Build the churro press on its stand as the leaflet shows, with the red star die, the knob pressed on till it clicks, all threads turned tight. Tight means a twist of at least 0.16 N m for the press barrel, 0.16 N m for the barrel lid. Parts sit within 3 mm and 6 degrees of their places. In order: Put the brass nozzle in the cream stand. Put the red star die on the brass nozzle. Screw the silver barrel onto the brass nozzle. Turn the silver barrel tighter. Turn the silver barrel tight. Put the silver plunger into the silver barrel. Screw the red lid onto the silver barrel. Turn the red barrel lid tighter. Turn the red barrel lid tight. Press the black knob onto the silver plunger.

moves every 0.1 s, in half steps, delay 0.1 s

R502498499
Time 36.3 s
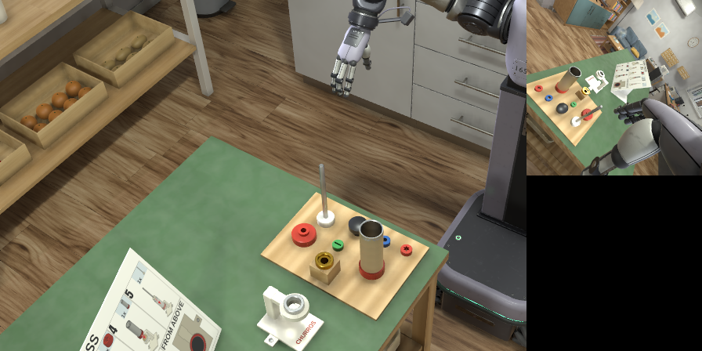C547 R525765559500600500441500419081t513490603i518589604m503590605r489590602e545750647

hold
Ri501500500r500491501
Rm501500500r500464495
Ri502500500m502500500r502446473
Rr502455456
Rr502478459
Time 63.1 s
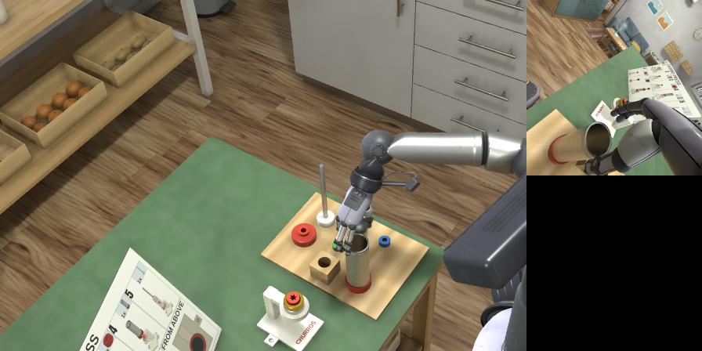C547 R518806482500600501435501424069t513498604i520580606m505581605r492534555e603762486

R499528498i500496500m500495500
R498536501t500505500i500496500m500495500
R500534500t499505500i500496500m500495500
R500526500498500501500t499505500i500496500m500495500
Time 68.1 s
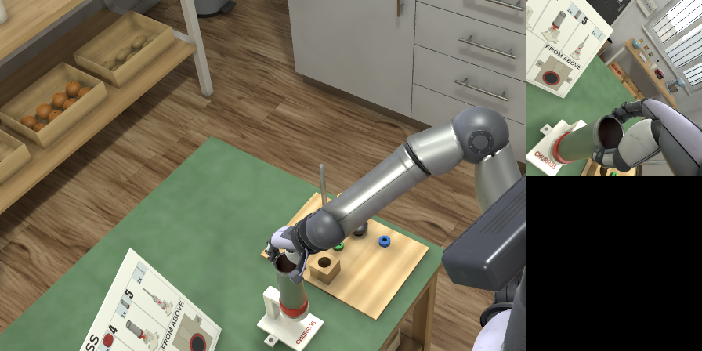C547 R484790456500600500433500574043t513511604i521567605m506568605r492536546e566709454

R502500499502638501500
R502500499502638499500
R502500499500636500500e411542454
R502500499500634500500
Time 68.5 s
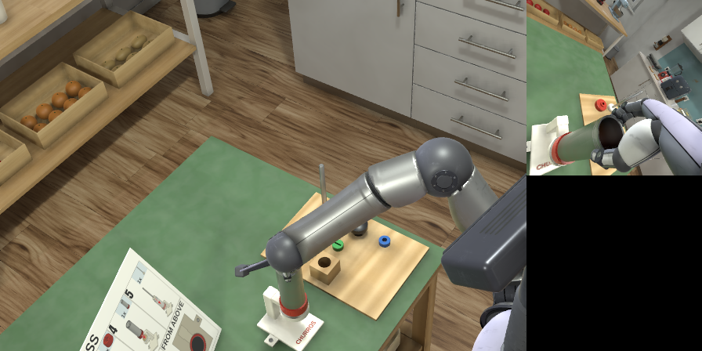C547 R484790456500600501512499599043t513511604i521566605m506567605r492536546e550709439

R504500499500618500500
R504498499502594499500e449546497
R504498499500558500500
R504498499500528500500t504530492i497486497
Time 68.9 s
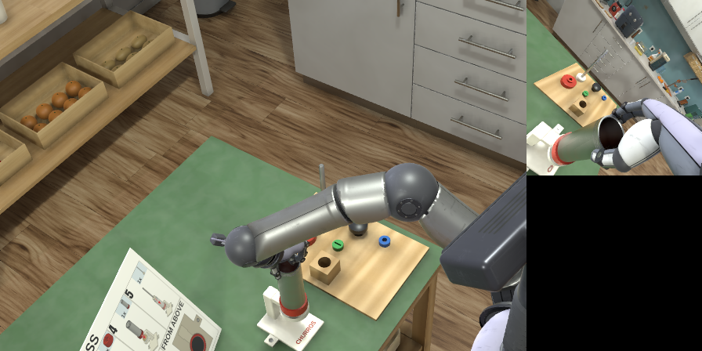C547 R483791456500600501572499569043t512511604i521566605m506567605r492536546e537718435

hold
hold
hold
R502500499500502500500t501519497i499491499m500491498
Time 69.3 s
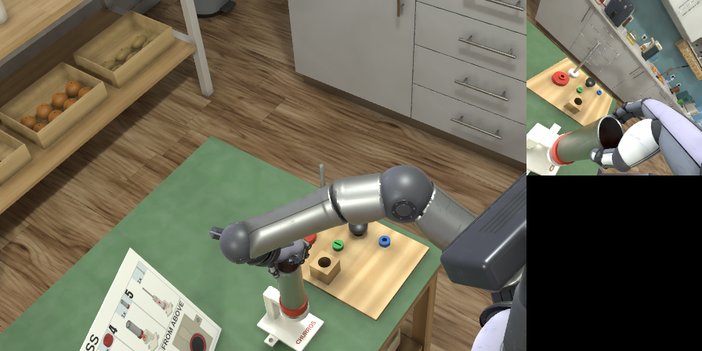C547 R484791456501600501577499564044t514511604i520566605m505567605r492536546e535720436

R502500499500500500500t500503500i500498500m500498500
R502500499500478500500t500499500i500501500m500501500
R502500499500448500500t500498500i500503500m500503500
R502500499500410500500t500497500i500504500m500504500e547458503
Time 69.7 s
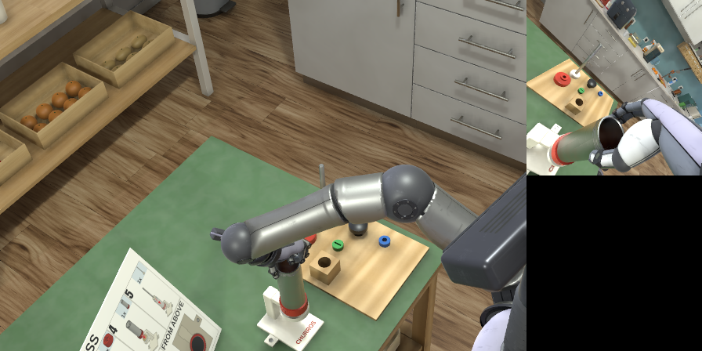C547 R484791456500600501573499569047t514508604i520567605m505568605r492536546e536720436

R501498498500384500500t499494500i500506500m500506500r500499501
R503496497500368500500t499494500i500506500m500505500r500499504e579448526
R503496495500364500500t499497500
R501498496500364500500t499500500r500499505e591468560
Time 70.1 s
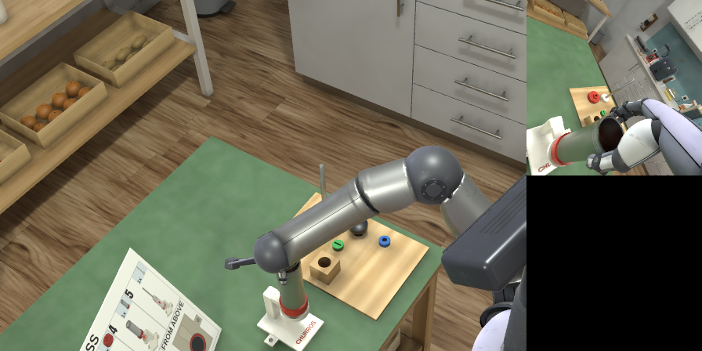C547 R484791457500600501511499599059t514502604i520574605m505574605r492535549e546712437

R499498496500364500500r500499505
R499498496500364500500e593504593
R501498498500364500500t500501500r500500503
R501500498500372500500
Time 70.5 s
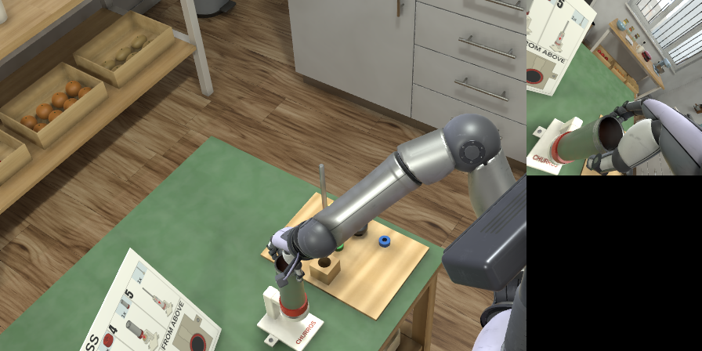C547 R484791456500600501434500575059t513503604i520575605m505574605r492534554e562708449

R501500498500382500500r500500501e570574614
R499500498500390500500
R498498501498392501500
R499498502500394500500
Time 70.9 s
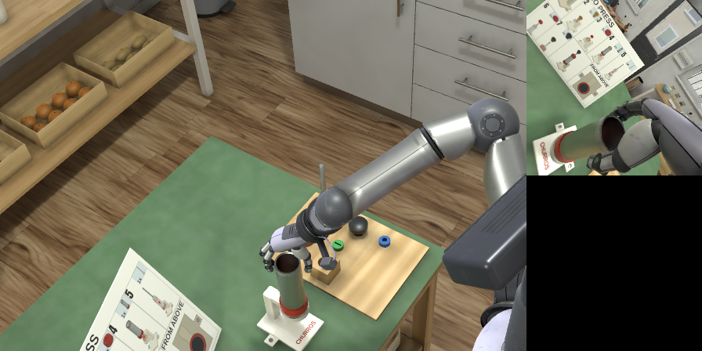C547 R484791456500600500401500511059t513503604i520575605m505574605r492534555e574719468

R500500500500390500500
R500500500501388502500
R500500500500380500500
R500498500498372501500
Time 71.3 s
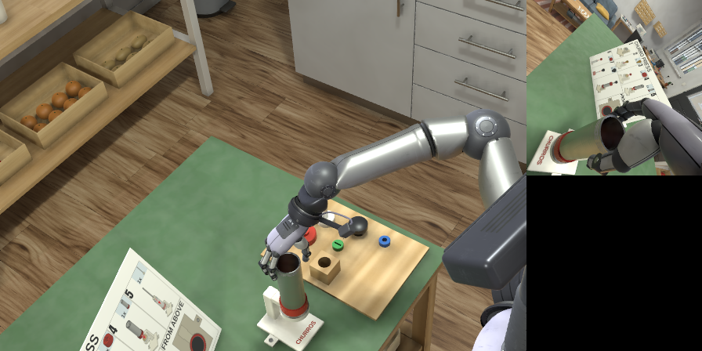C547 R484791457501600500420501440059t513503604i520575605m505574605r492534555e573739482

R499498496498366501500e410546492
R498498494498362501500
R498500494498374501500
R501498496498396501500
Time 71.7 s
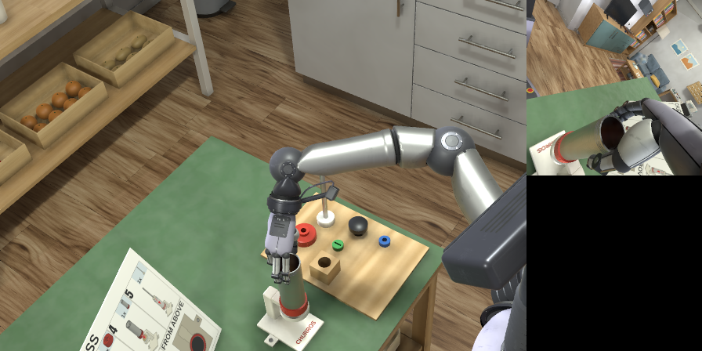C547 R484791457501600500479500402059t513503604i520575605m505574605r492534555e561745480

R501498496500430500500
R501498498502462499500
R501498498502486499500
R501498498
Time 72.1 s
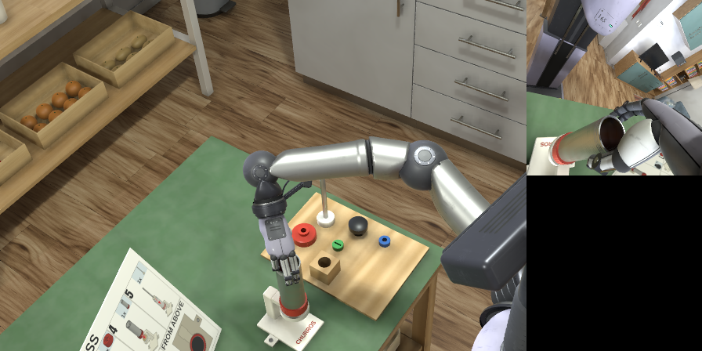C547 R484791456501600499520499402059t513503604i520575605m505574605r492534555e549747475

hold
hold
R501498498500490500500t500505500i500495500m500495500
R501498496500480500500
R501500496500480500500t500505500m500495500
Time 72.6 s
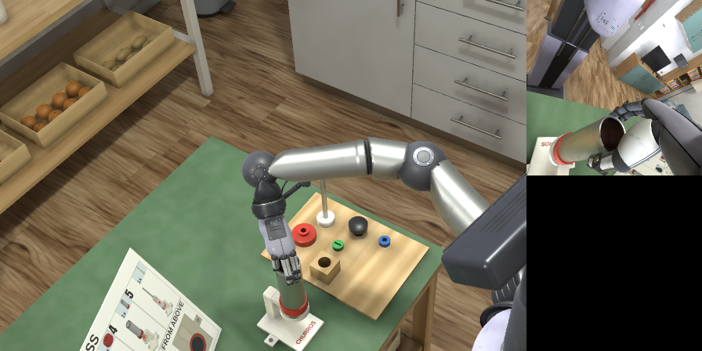C547 R484791457501600499523499403055t513505604i520573605m505572605r492534555e548747474

Rt500505500i500495500m500495500
Rt500505500i500495500m500495500
R501498498t499500500i500495500m500499500
Rt500504500i499498500m500498500
R499498498500504500500t501516498i499493499m500492498r500500498
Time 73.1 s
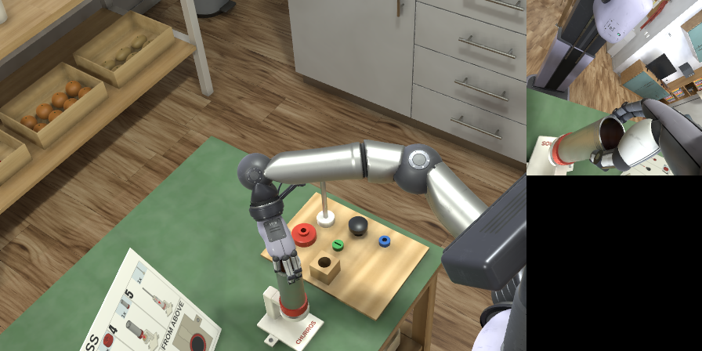C547 R484791456501600499530499405047t513509605i520568605m505569606r492534555e546747473

R499498498502524499500t502527495i499488498m500487497
R501498498502552501500t502529493i499486498m499485496r500500497
R501498498502588501500t502530493i498485498m499484496e578494543
R501498498501616502500r500500498
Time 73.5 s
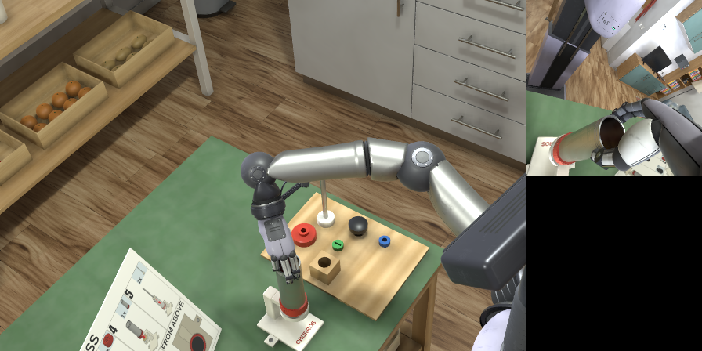C547 R484791456501600500517500402044t513511604i521567605m506568605r492534553e549746475

R501498498501634502500r500500498
R499500498499638502500r500500498
R499500498499634502500
R499498498499628502500i499484497r500500498e571446493
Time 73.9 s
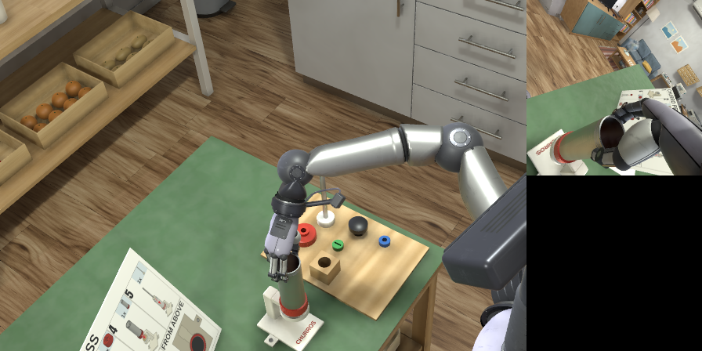C547 R484791456501600501445501416043t513512605i520567606m505568605r492534551e567743482

R499498498499620502500
R499498498501612502500e522398447
R501498498501608502500i498485497r500501498
R501498498500606500500
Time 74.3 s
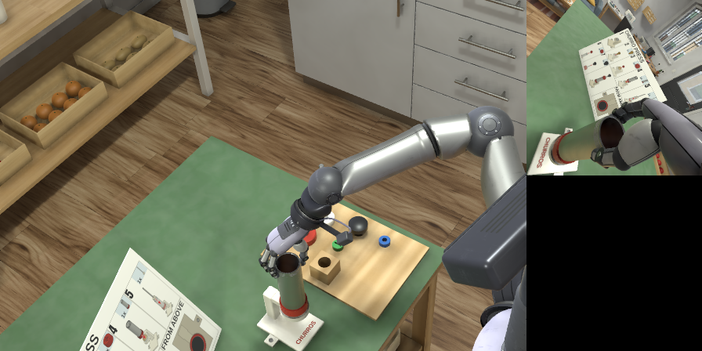C547 R483791456500600500403500476043t513511605i521567605m505568605r492534549e576731478

R502500499500608500500e456386377
R502500499500614500500
R502498499502626501500r500501499e427436372
R502498501502636501500
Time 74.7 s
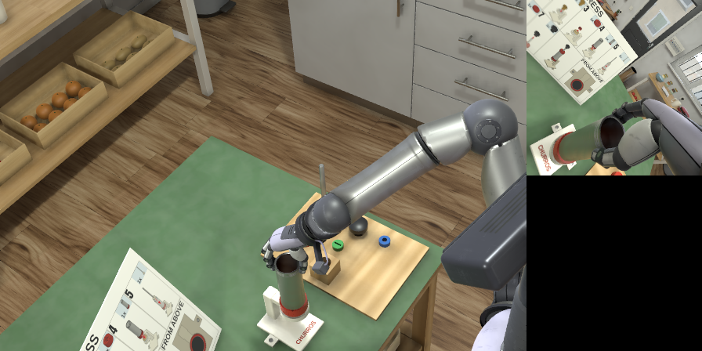C547 R483791456500600500408500540043t513512605i520567605m505568605r492535547e570710458

R502498499502642501500
R502498499502642501500e406508411
R502500499502642499500
R502500499500640500500
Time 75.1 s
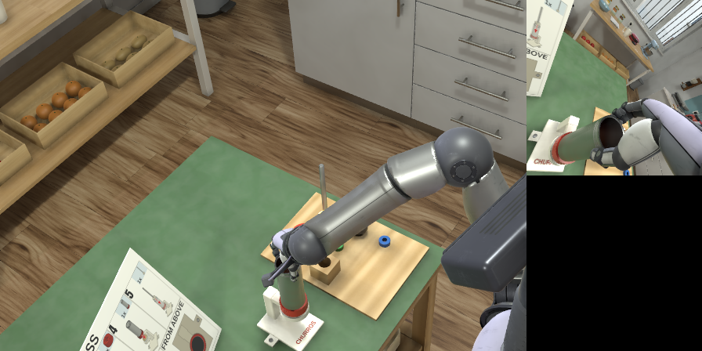C547 R483791456500600501470499595043t514511605i521566605m505567605r492536546e555706438

R504500499500640500500
R503498497500628500500
R503498497502606499500
R503498497502574499500
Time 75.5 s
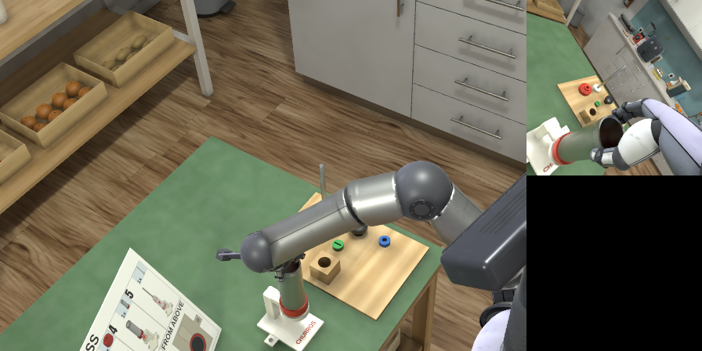C547 R483791456500600500559500581043t514511605i520566605m505567605r492536546e537716430

R503498497502540499500
hold
hold
hold
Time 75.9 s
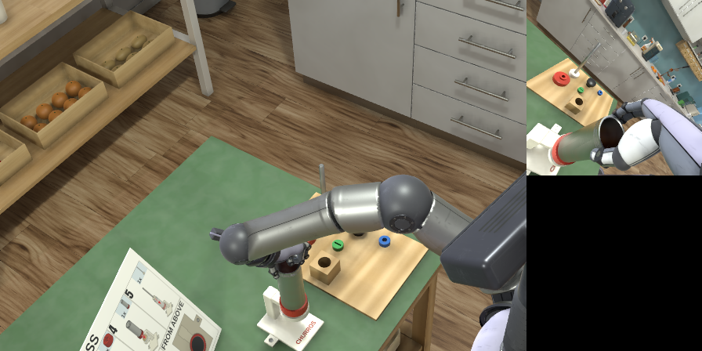C547 R483791456501600501577499564043t514511605i520566605m505567605r492536546e534719430

R503498497500502500500t500517497i499492499m500492498
R503498497500500500500t500502500i500499500m500499500
R503498497500478500500t500499500i500501500m500501500
R501498498500448500500t500498500i500503500m500503500e527474500
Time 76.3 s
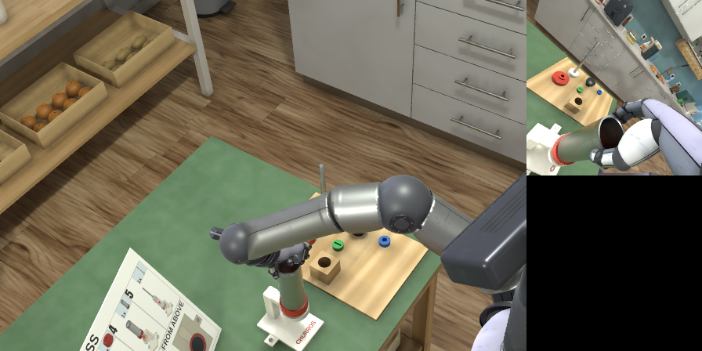C547 R483791456501600501577499564046t514509605i521567605m505568605r492536546e534719430

R501498498500410500500t500497500i500504500m500504500
R501498498500384500500t499493500i500507500m500507500r500499502e566446509
R501498498500368500500m500505500r500499504
R503498497500364500500t499497500r500498507e586448535
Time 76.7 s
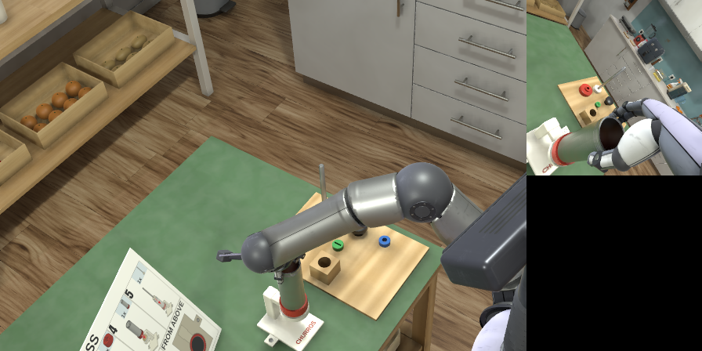C547 R483791456500600501532499595056t514505605i521573605m505573606r492535547e541713430

R501498498500364500500r500499506
R501498496500364500500r500499505e590474569
R501498496500362500500t500501500
R501500496500364500500
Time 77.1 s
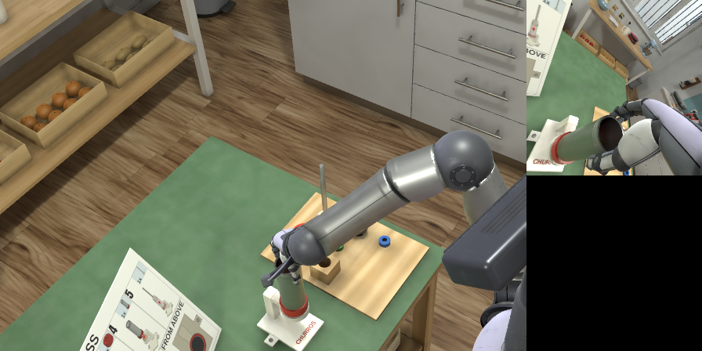C547 R484791456500600501442499581059t513503605i520575605m505575605r492534555e560705442

R501498498500372500500e580538624
R499498498500382500500
R500498500498390501500e563604646
R498500501500392500500
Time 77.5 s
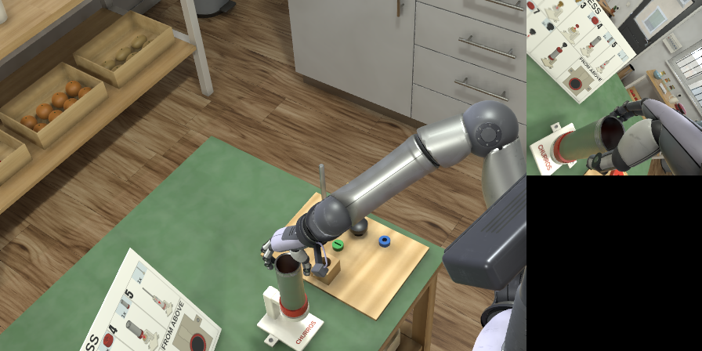C547 R484791456500600500402500519059t513503605i520575605m505575605r492533555e573715464

R499500502500394500500
R501500502500390500500
R500498500500386500500
R500498500500376500500
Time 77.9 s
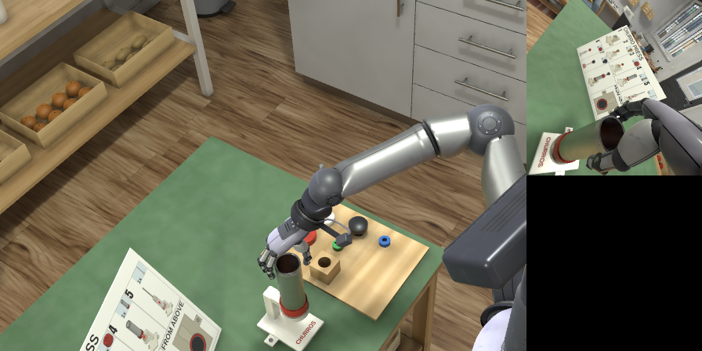C547 R484791456501600500407501463059t513503605i520575605m505575605r492533555e576731478

R499498498498368501500
R499500496498364501500
R499500496498362501500e394538476
R499498496498376501500
